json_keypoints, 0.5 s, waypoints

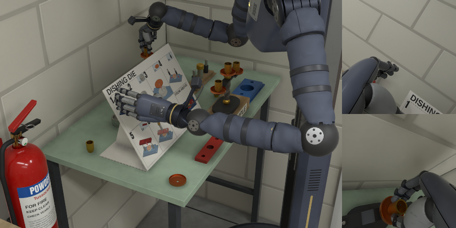R 445 -490 170, 1 0 -100, 34 -94 1, 17, tips 10 29 123, 24 59 124, 6 63 125, -10 40 60, -21 40 54. L 476 134 303, 36 -91 -18, -90 -29 -32, 96, tips 15 12 123, 21 -106 124, 4 -106 125, -13 -107 122, -28 -104 102. Base. Camera 447 1398 989, -5 -86 -51, -100 6 -2
{"right": {"points": [443.4, -490.0, 289.7, 438.4, -472.9, 169.6, 451.0, -507.8, 169.8], "thumb": [10.5, 29.0, 122.9], "index": [24.1, 59.2, 124.2], "middle": [5.5, 63.1, 124.9], "ring": [-9.6, 39.8, 60.1], "little": [-20.9, 39.6, 54.3]}, "left": {"points": [432.0, 243.5, 325.1, 423.3, 116.8, 284.8, 527.8, 151.0, 321.5], "thumb": [15.0, 12.0, 123.1], "index": [21.1, -105.6, 124.2], "middle": [4.0, -106.2, 125.3], "ring": [-12.6, -106.9, 121.5], "little": [-28.1, -104.4, 102.2]}, "base": [0.0, 0.0, 0.000]}

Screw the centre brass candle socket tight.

{"right": {"points": [443.9, -489.2, 286.1, 447.3, -478.9, 166.1, 440.7, -500.6, 166.2], "thumb": [9.5, 30.7, 122.9], "index": [23.7, 58.2, 124.4], "middle": [5.8, 62.3, 124.8], "ring": [-9.6, 39.9, 59.3], "little": [-21.2, 39.8, 53.7]}, "left": {"points": [432.9, 242.5, 325.1, 424.1, 115.8, 284.7, 528.7, 149.9, 321.4]}, "base": [0.0, 0.0, -0.001]}
